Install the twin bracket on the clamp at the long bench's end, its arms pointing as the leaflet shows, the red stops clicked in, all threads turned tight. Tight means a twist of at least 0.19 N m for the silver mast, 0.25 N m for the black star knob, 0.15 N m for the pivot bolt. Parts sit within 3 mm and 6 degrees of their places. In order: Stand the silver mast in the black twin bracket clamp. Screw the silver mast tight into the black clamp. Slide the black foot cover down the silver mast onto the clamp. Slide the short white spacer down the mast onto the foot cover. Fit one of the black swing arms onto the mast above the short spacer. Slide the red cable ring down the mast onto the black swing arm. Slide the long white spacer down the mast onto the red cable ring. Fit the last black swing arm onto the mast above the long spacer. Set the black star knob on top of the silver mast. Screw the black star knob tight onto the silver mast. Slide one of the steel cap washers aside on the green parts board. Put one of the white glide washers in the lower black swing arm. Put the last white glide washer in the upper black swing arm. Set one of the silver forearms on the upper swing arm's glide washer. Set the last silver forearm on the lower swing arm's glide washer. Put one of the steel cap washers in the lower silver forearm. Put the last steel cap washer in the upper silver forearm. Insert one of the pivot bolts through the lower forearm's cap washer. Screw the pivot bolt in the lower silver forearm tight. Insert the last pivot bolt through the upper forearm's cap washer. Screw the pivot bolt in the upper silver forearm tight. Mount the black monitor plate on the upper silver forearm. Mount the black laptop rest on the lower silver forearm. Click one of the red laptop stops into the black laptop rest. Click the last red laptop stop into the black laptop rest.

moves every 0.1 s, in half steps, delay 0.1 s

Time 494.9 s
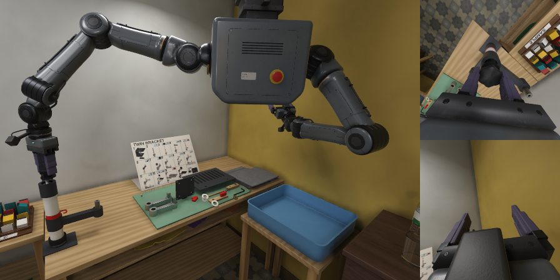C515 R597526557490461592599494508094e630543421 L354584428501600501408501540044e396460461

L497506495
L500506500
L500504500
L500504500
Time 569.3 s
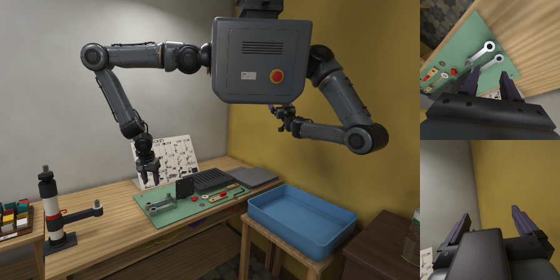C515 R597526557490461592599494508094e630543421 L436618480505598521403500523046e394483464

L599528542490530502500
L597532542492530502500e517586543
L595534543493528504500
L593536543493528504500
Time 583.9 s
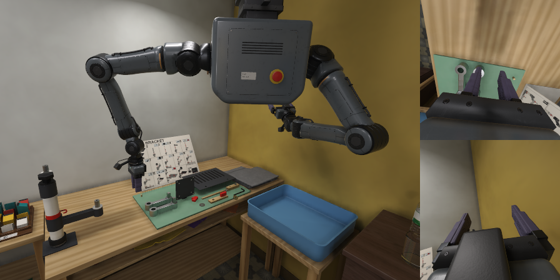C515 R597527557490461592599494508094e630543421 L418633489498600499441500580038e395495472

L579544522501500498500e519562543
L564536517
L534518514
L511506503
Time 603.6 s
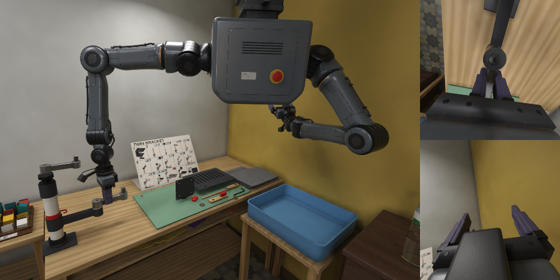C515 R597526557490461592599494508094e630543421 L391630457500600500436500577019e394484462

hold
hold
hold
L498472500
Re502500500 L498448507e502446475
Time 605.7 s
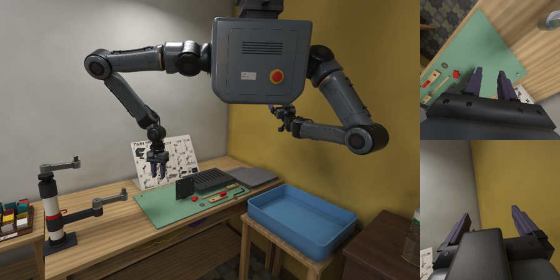C515 R597526557490461592599494508094e630543421 L445616491500600500403500522035e395493473

L603528526502474500500e529586577
L600530529506474501500e537584575
L598532529512474499500
L598534531518474500500
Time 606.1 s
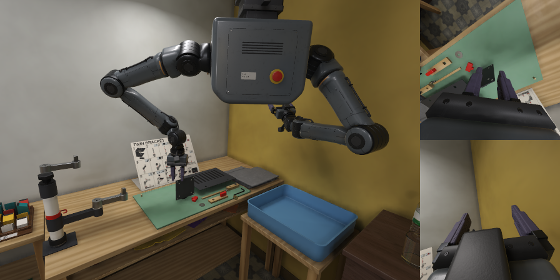C515 R597526557490461592599494508094e630543421 L467622497500600504400499503035e403512488

L598534531521474503500
L599532533523474503500
L599532533526476504500e576582539
L594534532526476506500e590578546
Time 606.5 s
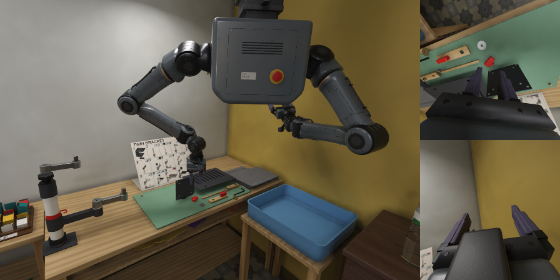C515 R597526557490461592599494508094e630543421 L489630504496598520401499483035e418531496

L596532532524474506500e602574545
L594532530524474506500e613570540
L594532532525476508500e621566530
L594532532523476511500e628560518
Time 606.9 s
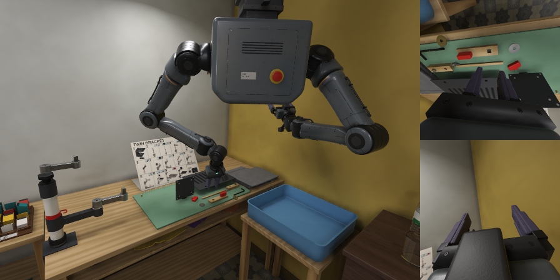C515 R597527557490461592599494508094e630543421 L508636510487593534406499466035e435543502

L594532530521474511500e635552506
L594530530521476511500
L587526528519478512500
L575524521517480510500
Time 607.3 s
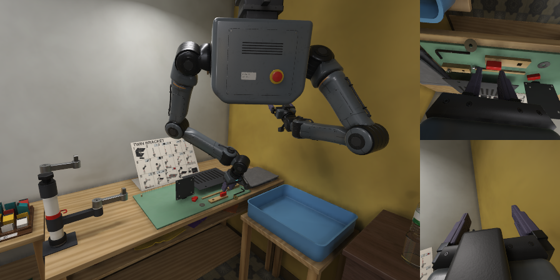C515 R597526557490461592599494508094e630543421 L528643517471584546414499448035e465555504

L544514512510488506500
hold
L496500501
hold
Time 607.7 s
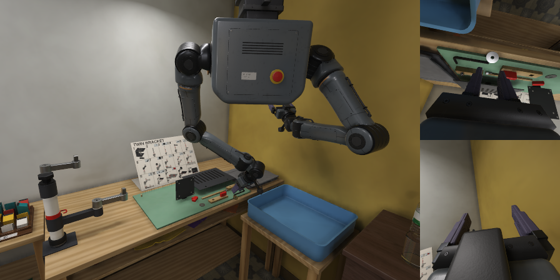C515 R597526557490461592599494508094e631543421 L539646520462579549420499440035e482558501

L502500500500500500500
hold
hold
hold
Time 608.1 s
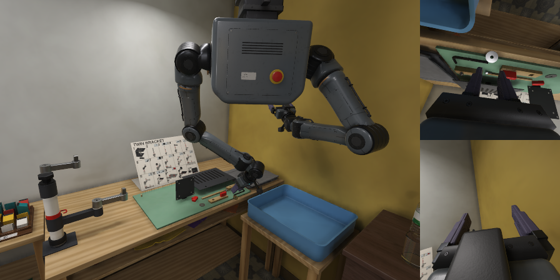C515 R597526557490461592599494508094e631543421 L539646520462579549420499440035e482558501

L499522502
L499540502500502498500
L502540500
L502532500
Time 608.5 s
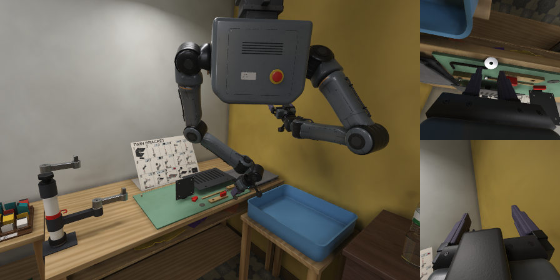C515 R597527557490461592599494508094e631543421 L539653520463579549419499441035e485558500

L500524500
L500516500
hold
L500504500
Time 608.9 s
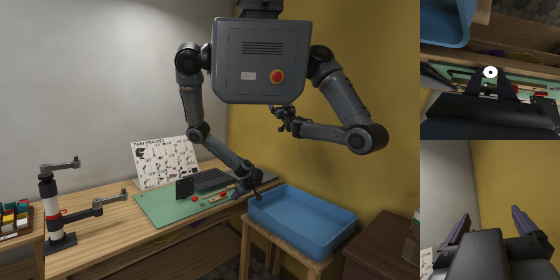C515 R597526557490461592599494508094e631543421 L539657520464579549419500441035e487558498

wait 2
L498502500498500500495
hold
L498502500500500500495
hold
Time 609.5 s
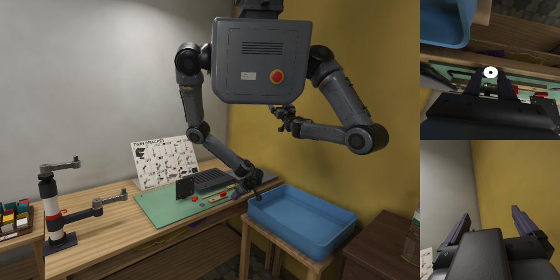C515 R597527557490461592599494508094e631543421 L539657520464579549419500441035e487558498

hold
L498502500500500500495
L498502500
L498502500498500500495
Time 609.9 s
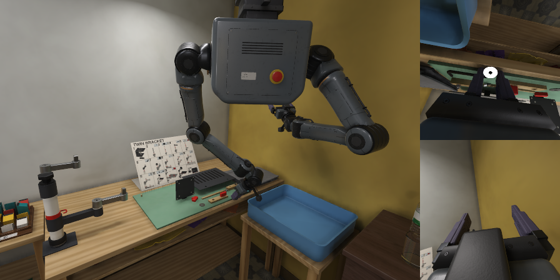C515 R597526557490461592599494508094e631543421 L539657520464579549419500441029e487558498

L498502500498500500504
hold
hold
L490478511
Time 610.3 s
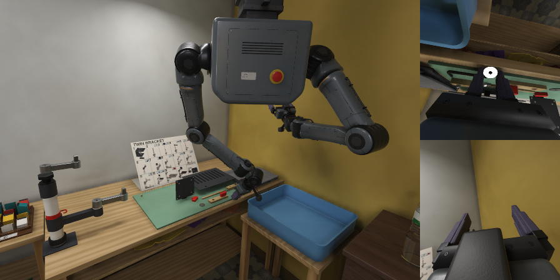C515 R597526557490461592599494508094e631543421 L539657520464579549419500441029e487558498

L483452523
L472434538498500499500
L468424545497500497500
L463420552495500497500
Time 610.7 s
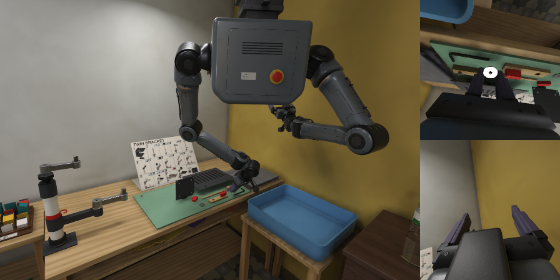C515 R597526557490461592599494508094e631543421 L535646526465581548419499441029e478557503

L460420553495500497500
L452422549495498497500
L442428541495500497500
L426440524495500495500
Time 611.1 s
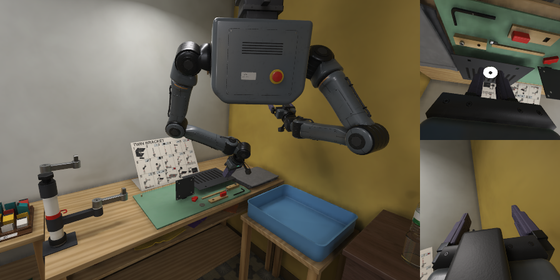C515 R597526557490461591599494508094e631543421 L525628537467583544420499441029e460553505

L411452507495500495500
L403468489495500497500
L402482477495500497500
L401492467495502495500
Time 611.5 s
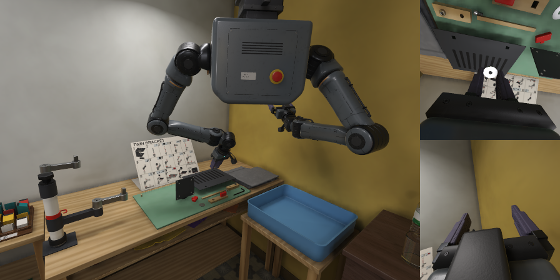C515 R597526557490461592599494508094e631543421 L506619537470586541419500441029e440548498

L402500460493506496500
L403506458493510498500
L407508457495512497500
L407506457495512495500
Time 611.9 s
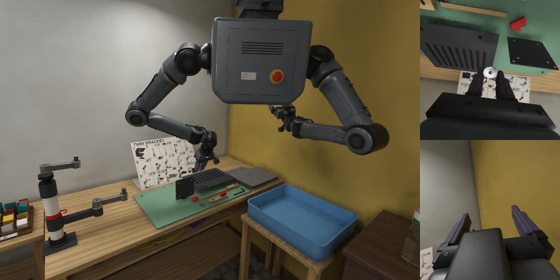C515 R597527557490461592599494508094e631543421 L484619529475589538416499446029e420537489

L405508455493514496500e436404501
L406510451493514496500e447410494
L407508455493514498500e454422472
L408508451493514498500e459430452
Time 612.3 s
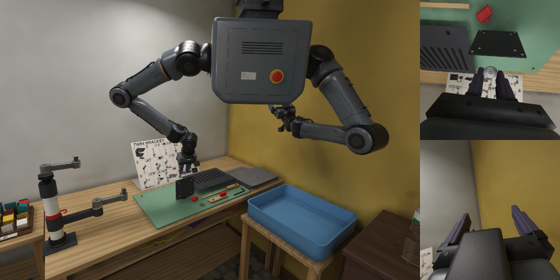C515 R597527557490461592599494508094e631543421 L461621518482592536410500456029e403512486

L406508453493514498500e466434447
L405508455493514498500e473438447
L407508455493514496500
L407508455493514498500
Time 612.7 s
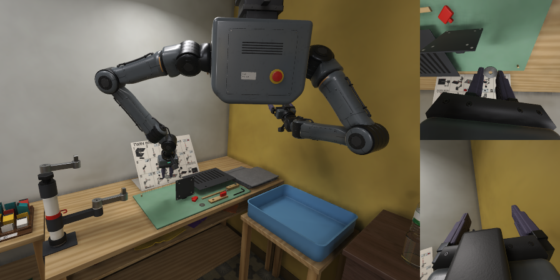C515 R597527557490461592599494508094e631543421 L443623509487593533406500465029e397501478

L406508453493514498500
L407508455493514498500
L407508455493514498500
L406508453491514498500
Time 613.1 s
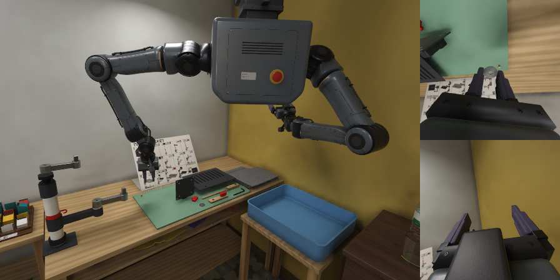C515 R597526557490461592599494508094e631543421 L422624500492595530403500475029e394490468

L406508453491514498500
L407506455494514499500
L408506451494514499500
L409504448492512500500
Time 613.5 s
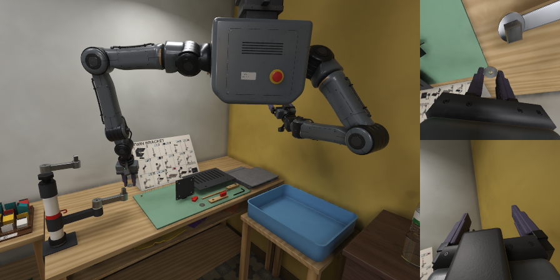C515 R597526557490461592599494508094e631543421 L401626489496597525401500486029e394484463

L412500445492512500500
L420496435492514500500
L430490426494514499500
L464478422494514499500
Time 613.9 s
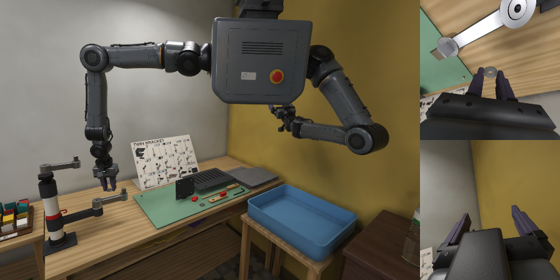C515 R597526557490461592599494508094e631543421 L382626476499598519400500496029e394482462

L497470422494512499500
L518468432494510501500e502468475
L523472443496508501500e504468474
L515484468498504499500
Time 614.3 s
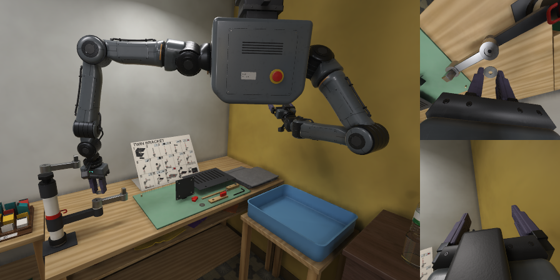C515 R597526557490461592599494508094e631543421 L382619460500599515400500505029e394477458

hold
hold
hold
hold
hold
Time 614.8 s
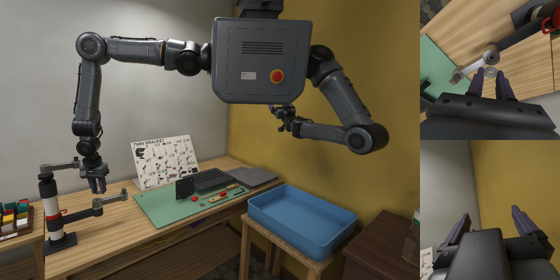C515 R597526557490461592599494508094e631543421 L383618458501599514400500506029e395475457

hold
L500506484497502505500
L503514468496502507500e498516517
L503514470495500505500
L502512481497500505500
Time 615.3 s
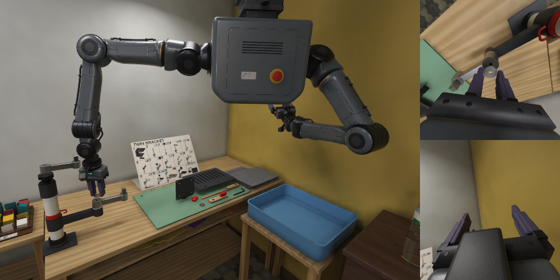C515 R597526557490461592599494508094e630542421 L383620453498599511400497506029e394477459

L500510492
L500510498498500500500
L500508500
L500506500
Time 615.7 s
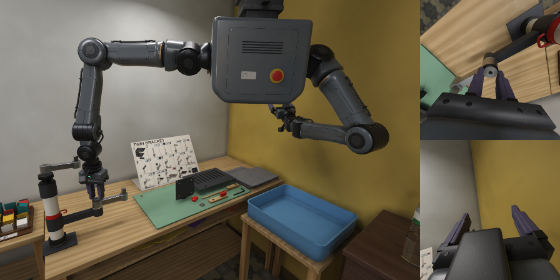C515 R597527557490461592599494508094e630542421 L383622452496599510400496507029e394479460

L500506500
L500504500
hold
hold
L500502502502500500510
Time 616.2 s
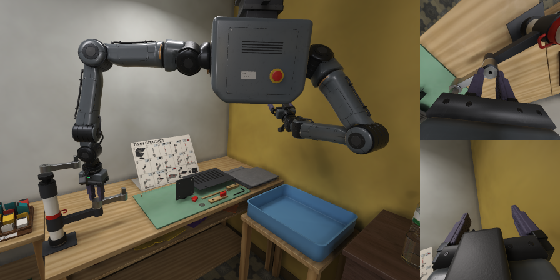C515 R597526557490461592599494508094e630542421 L383623451497599510400496507029e394480460

L500502502502500500509
hold
hold
hold
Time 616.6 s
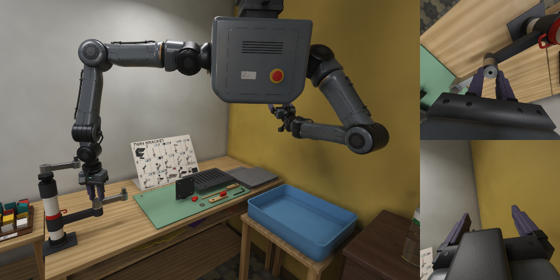C515 R597527557490461592599494508094e630542421 L383623451497599511400496507029e394480460

L502502500
hold
hold
L502476500
L511454501e503448489
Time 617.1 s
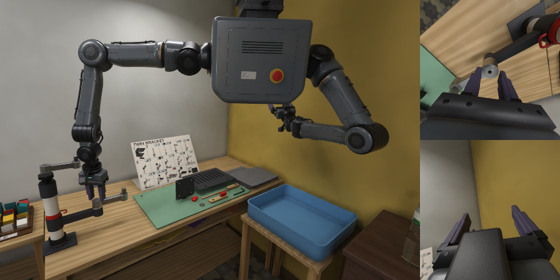C515 R597527557490461592599494508094e630542421 L383623452497599511400496507038e394480460

L534456506498500500500e504448491
L569472512498500499497e504466491
L593486518e502480493
L603496518498500500500e501498496
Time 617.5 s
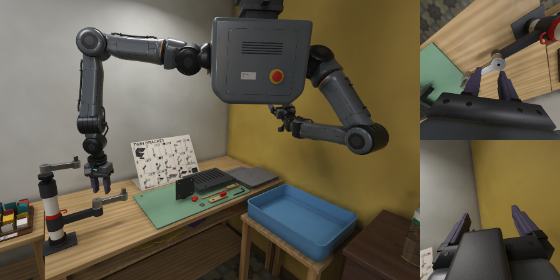C515 R597526557490461592599494508094e630543421 L394614453497599510400496507038e395470457

L606506521496500499500
L605516526
L593532533
L580546540498500499500
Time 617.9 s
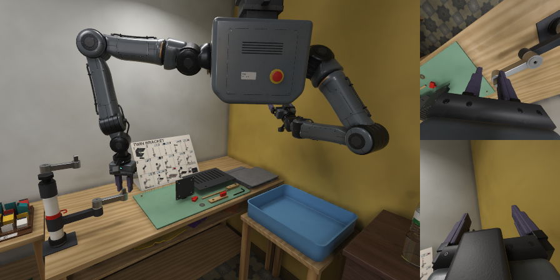C515 R597526557490461592599494508094e630543421 L414615457497600508400497507035e395473458

L579550546
L584546549498500499500
L588540548496502499500
L591536550496506499500
